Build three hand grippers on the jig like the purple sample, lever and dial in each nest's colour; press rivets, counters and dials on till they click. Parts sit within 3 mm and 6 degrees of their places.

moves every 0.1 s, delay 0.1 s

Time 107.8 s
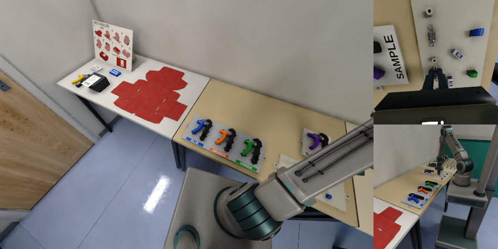C557 R658683300500600502454501411010e609551289

R472465518500495500500
R457474528500492500500
R446488534500490500500
R442498537499490500500
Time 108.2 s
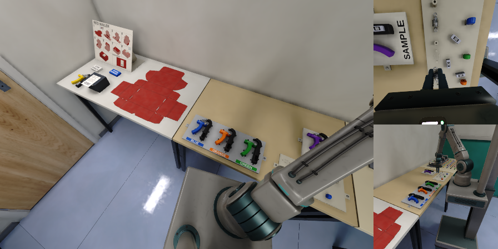C557 R647671307501600502460502408010e597541290

R441500538499490501500
R440500538500489501500
R440500538500489500500
R441500538500489500500
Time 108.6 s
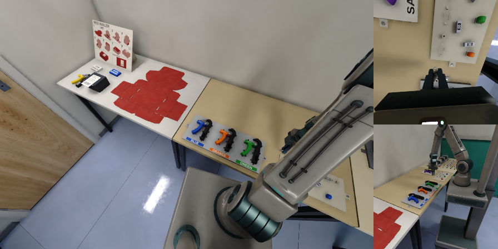C557 R622670322500600501475501403010e583537297

R441500538500490500500
R441500537500490501500
R441500537500489501500
R441500538500489500500
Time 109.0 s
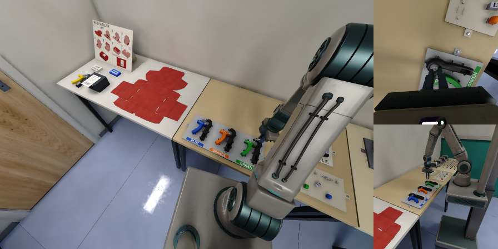C557 R597670338500600500490500401010e568535304

R442500538500490500500e470504514
R443502536500490500500
R449504532500491501500
R465510522501494500500
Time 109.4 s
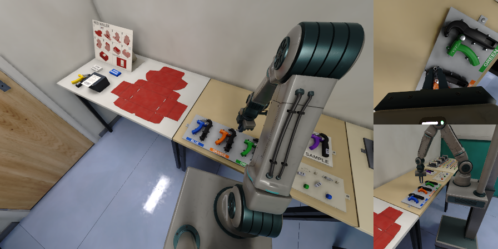C557 R572670353500600500505500400010e555537310

R483514511501497500500
R495510504
hold
hold
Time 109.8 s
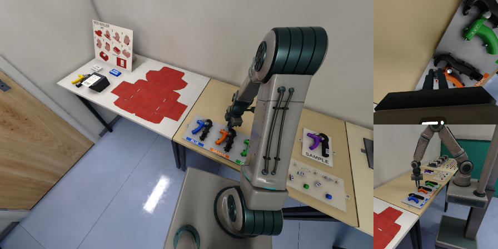C557 R562675360500600500511500401010e550541315

hold
R501506499
R501512499500499500500
R500513499
